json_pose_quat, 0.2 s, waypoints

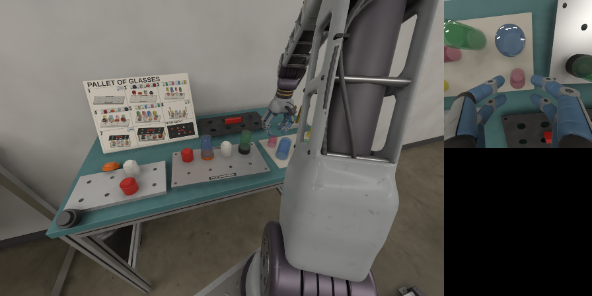R 689 -352 84, 0 0 -100, 32 95 0, 43, tips 19 -30 147, 18 29 146, -18 29 146, -18 -29 146. Base. Camera 300 146 467, 66 -39 -64, -51 -86 0
{"arm": {"position": [0.689, -0.352, 0.084], "rotation": [0.001, -0.163, -0.987, -0.001], "gripper": 0.043, "thumb": [0.019, -0.030, 0.147], "index": [0.018, 0.029, 0.146], "middle": [-0.018, 0.029, 0.146], "ring": [-0.018, -0.029, 0.146]}, "base": [0.000, 0.000, 0.000]}

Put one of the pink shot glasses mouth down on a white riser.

{"arm": {"position": [0.689, -0.352, 0.072], "rotation": [-0.001, -0.161, -0.987, -0.001]}, "base": [0.000, 0.001, -0.001]}
